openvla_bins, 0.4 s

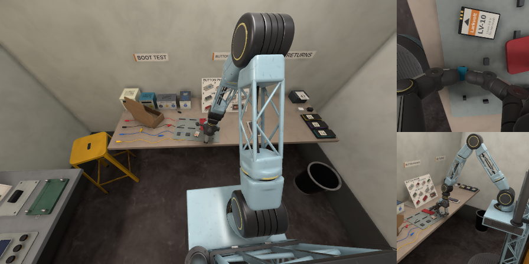R 60 42 1011, -15 56 82, 21 -79 58, 8, tips 0 -18 158, 30 122 159, 0 13 160, -30 120 161. Camera 1639, 0 -61 -79

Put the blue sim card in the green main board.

128 122 120 128 128 128 0 128 129 128 128 122 133 128 128 128 128 126 129
